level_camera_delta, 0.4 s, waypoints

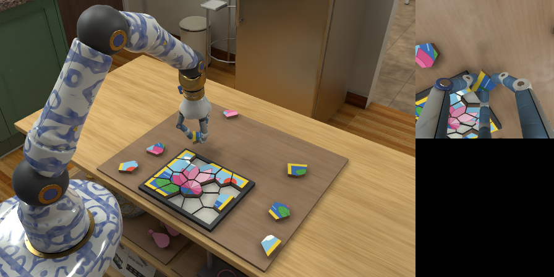R -42 765 978, 5 100 7, 100 -4 -5, 28, tips 0 -23 146, 18 10 146, -19 10 146. Base. Camera 828, -1 62 78, 100 2 0

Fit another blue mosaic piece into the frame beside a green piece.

R472500380506447498485t500508497i489493495m511495495
